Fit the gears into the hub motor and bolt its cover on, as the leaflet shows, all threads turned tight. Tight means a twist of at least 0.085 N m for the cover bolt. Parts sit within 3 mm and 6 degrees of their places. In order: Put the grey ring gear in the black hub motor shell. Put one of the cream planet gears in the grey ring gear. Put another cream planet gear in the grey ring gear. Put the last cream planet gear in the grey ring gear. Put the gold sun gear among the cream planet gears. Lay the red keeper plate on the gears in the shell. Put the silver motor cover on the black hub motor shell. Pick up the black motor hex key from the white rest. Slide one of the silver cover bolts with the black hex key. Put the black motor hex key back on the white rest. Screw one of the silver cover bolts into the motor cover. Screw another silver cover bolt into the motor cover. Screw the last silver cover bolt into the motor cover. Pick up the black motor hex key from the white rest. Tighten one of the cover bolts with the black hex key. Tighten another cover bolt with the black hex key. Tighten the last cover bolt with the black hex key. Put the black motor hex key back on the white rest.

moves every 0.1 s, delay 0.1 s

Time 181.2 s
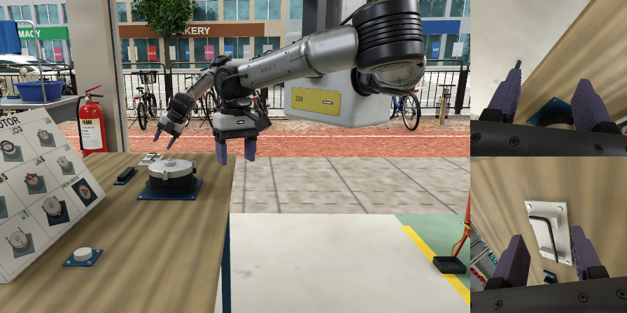C516 R425585597450587502586550496050e488513660 L500560450500600500409500460060e561493400

R500499500e502504501 Le501502500
Re503508502 Le501503500
R500499500e503510502 L501499500e502505500
Re503510502 Le502506501
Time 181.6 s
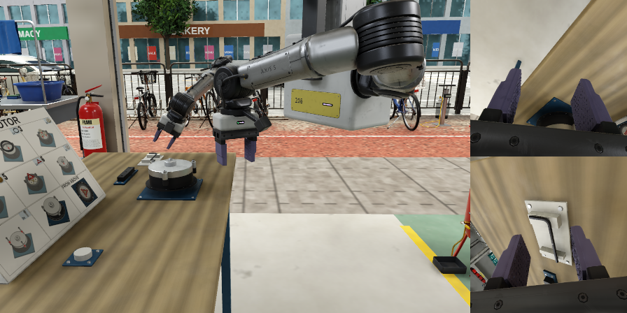C516 R425585597450586502586550496050e489515660 L500560450500600500408500460060e561494400

Re504513503 Le503507501
Re505515503 Le503508501
Re505517503 Le503509501
Re505518503 Le503509502
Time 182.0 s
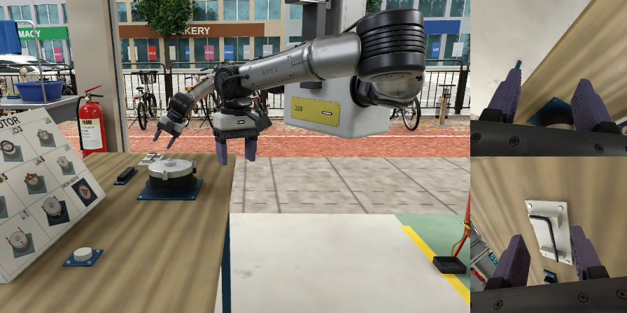C516 R425585596450587502586550496050e490520661 L500560450500600500408500460060e562497400

Re505519503 Le503510502
Re504519502 Le503511502
Re503519502 Le503511502
Re503520502 Le503511502
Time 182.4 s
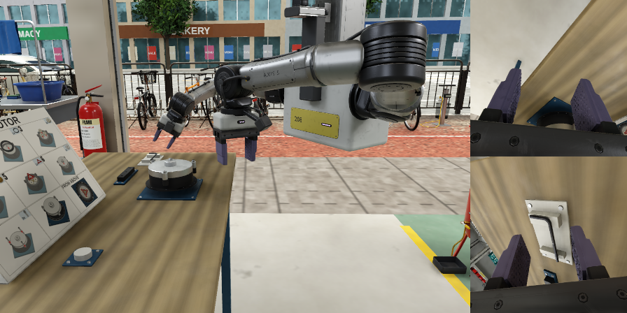C516 R425584597450586502586550496050e492528662 L500560450500600500408500460060e564502400

Re503520501 Le502511502
Re502518501 Le502511502
Re501518501 Le502510503
R500501500e501517500 Le502509503
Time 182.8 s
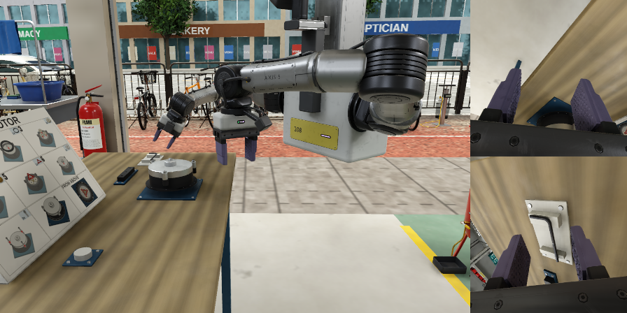C516 R425584597450587502586550496050e494536663 L500560450499600500408500460060e565507401

Re500514500 Le501508502
Re500511500 Le501506502
L500501500
R500501500e500506500 Le500504501
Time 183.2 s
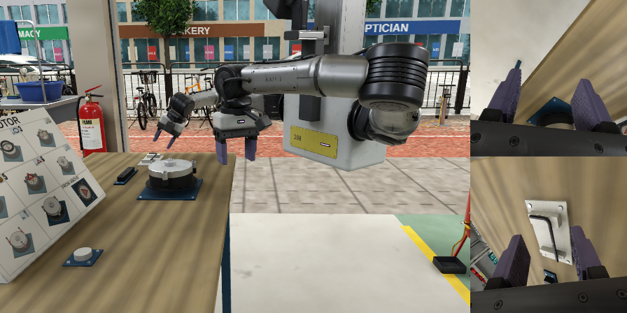C516 R425585596450587502586550496050e494543663 L500560450500600500409500460060e566510402

hold
hold
hold
hold
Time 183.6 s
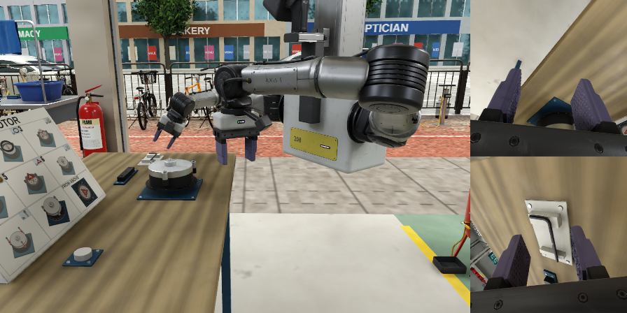C516 R425585597450587502586550496050e494544663 L500560450500600500408500460060e566511402

R498488497500500500465
R496478493
R491487484500501500500
R486506476
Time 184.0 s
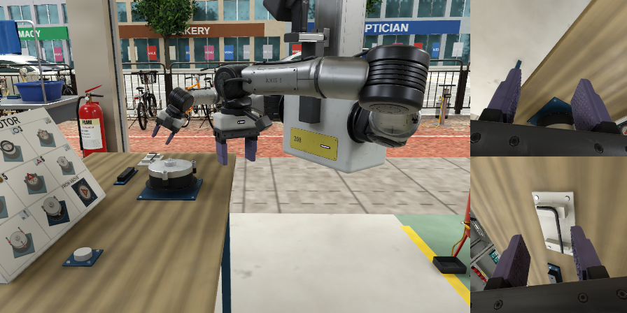C516 R424579594450587502586550496050e492544662 L500560450500600500408500460060e566511402

R487525482500501500500
R492537493
R496536501
R497526502
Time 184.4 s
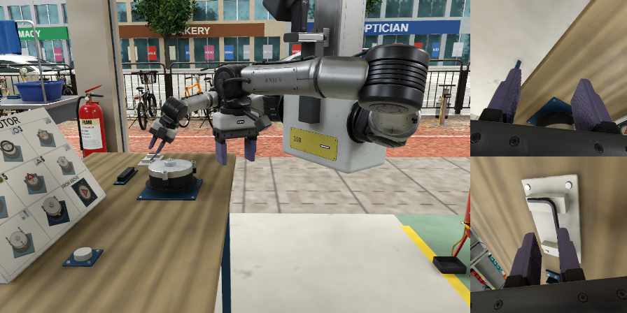C516 R419590588450587503587550495018e484545657 L500560450500600500408500460060e566511402

R498514500
L499500499
hold
R500500501500500500485
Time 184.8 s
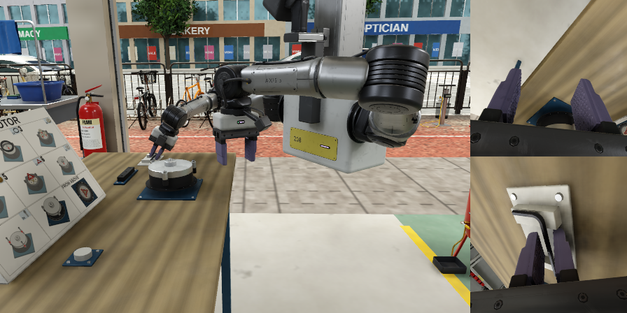C516 R419596588450587503586550495015e483546657 L500560450500600500408500460060e566511402

R500500501
hold
hold
hold
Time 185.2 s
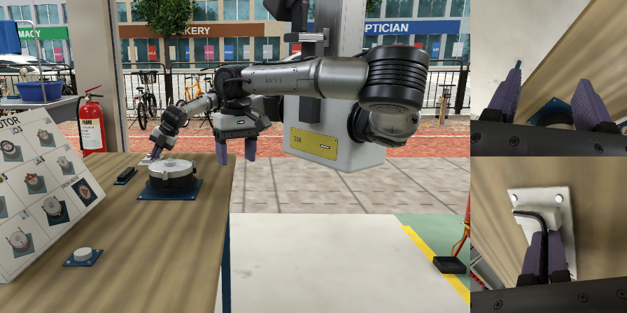C516 R419596589450587503586550495005e484546657 L500560450500600500408500460060e566511402

hold
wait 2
R501489496500501497500
R502479489499502493500
R503478473498505484500
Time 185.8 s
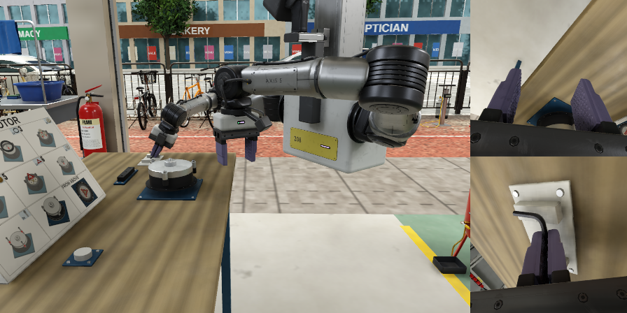C516 R419592587453588503588547494004e483546656 L500560450500600500408500460060e566511402

R505481456497508475500
R507484446496510470500
R509485444494510469500e457496450 Le500500500
R510485444493510469500e463496451
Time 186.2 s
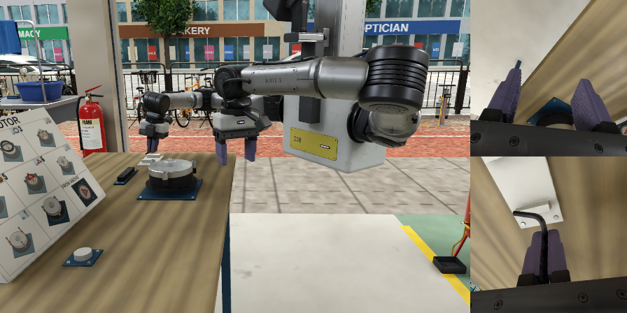C516 R422585568489599502597511481004e468546642 L499560450500600500409500460060e566511402

R510484444492510469500e469498452
R510484444490510469500e474502454
R509483443489510470500e479504456
R508483443488510470500e483505458
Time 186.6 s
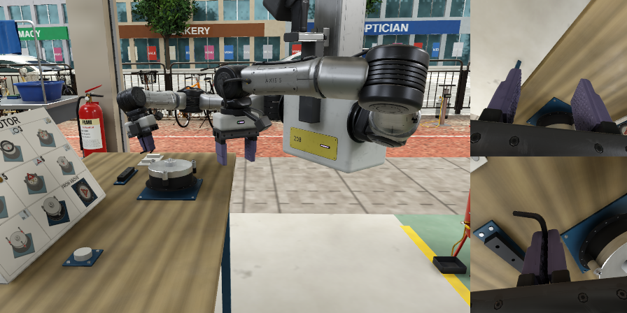C516 R426577544534593487587464468004e454545621 L500560450500600500408500460060e566511402

R507482443487510471500e487509460
R507482444486510472500e489514461
R506483447486510474500e493515467
R504490459488508480500e496513476
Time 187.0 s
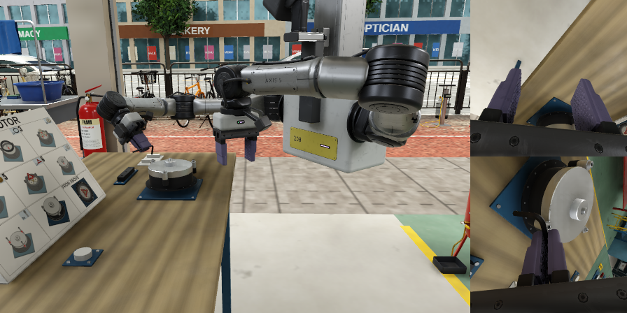C516 R429569519566566464558425468004e448549603 L500560450500600500409500460060e566511402

R503497473492505487500
R501501488496503493500
R500500497
R500500500
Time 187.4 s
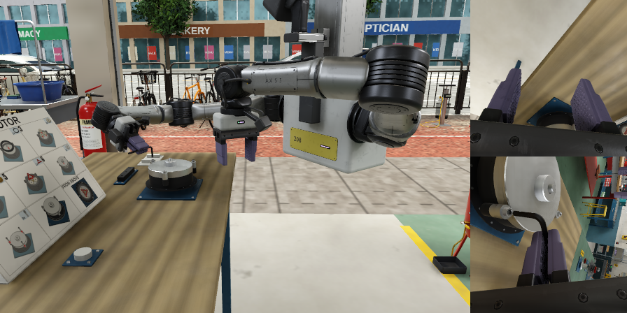C516 R430568509573550453542413473004e446554594 L500560450500600500408500460060e566511402

hold
hold
hold
R497502502500513500500
R494503504500526501500
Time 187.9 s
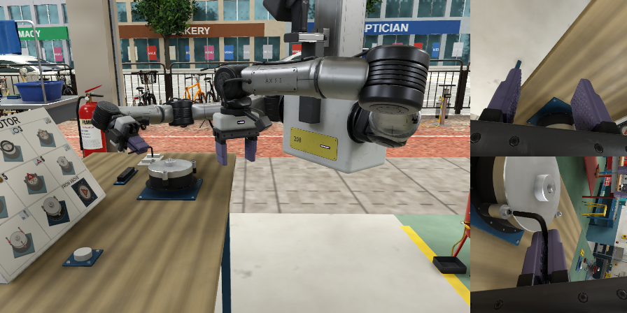C516 R430568509572550452541413472004e446554595 L500560450500600500409500460060e566511402

R493502507500531500500
R493500508500532500500
R493500508500532500500e515493543
R495499508499529500500e515490538
